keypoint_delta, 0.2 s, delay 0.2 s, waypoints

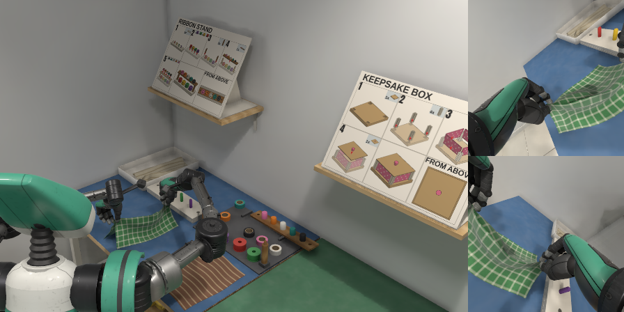R -245 1070 1632, -17 97 15, -65 -22 72, 0, tips 16 42 123, 22 53 126, 3 52 124, -13 47 122, -28 49 110. L -408 1069 1514, 7 99 9, 56 4 -83, 0, tips 15 -45 122, 23 -57 125, 3 -55 125, -13 -50 122, -28 -53 109. Base. Camera 1165, 0 47 88, 100 -1 0

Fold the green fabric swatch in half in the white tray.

R510458483479488545481480543t501513495i499489496m500497499r500500500l500500500 L503451491504498508504498508t504476487i496518492m501509496r500499500l500500500 B500500500
